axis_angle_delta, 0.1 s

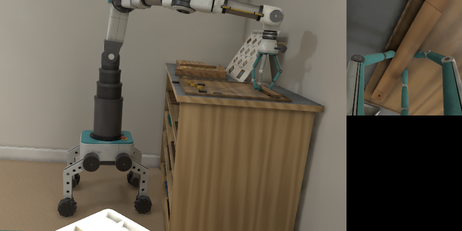R 607 -627 818, 0 0 -100, -99 17 0, 49, tips 0 -31 200, 25 17 200, -26 17 200. Base. Camera -105 -1951 1016, 24 94 -23, 97 -22 8

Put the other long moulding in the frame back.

position: 0.0 0.0 0.7; gripper: 3.2; thumb: 0.0 2.0 -0.5; index: -0.7 -1.4 -0.3; middle: 0.8 -1.4 -0.3
base: 0.0 0.0 0.0
